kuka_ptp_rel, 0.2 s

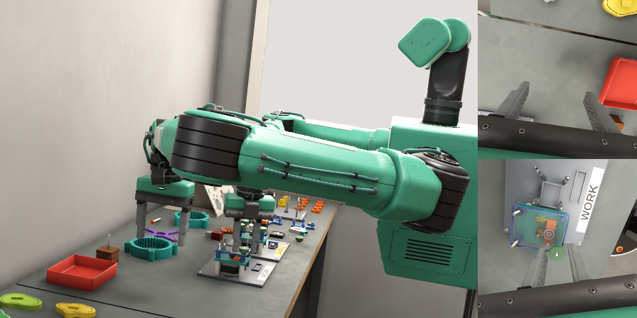R joints 91 22 -95 117 -91 86 164, 436 -10 83, 0 -1 -100, -93 -37 1, 31. L joints 101 38 -101 103 97 -84 -26, 578 162 128, 0 0 -100, 100 0 0, 80. Torso joints 560. Base. Camera 156 1282 493, 23 -96 -15, -96 -25 10

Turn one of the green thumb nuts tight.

R: PTP_REL {A1 -0.05, A2 0.02, A3 0.03, A4 -0.02, A5 -0.02, A6 0.01, A7 1.27}
R: GRIP(31.1)
L: PTP_REL {A1 -0.02, A2 -0.02, A3 0.00, A4 -0.05, A5 0.00, A6 0.00, A7 -0.03}
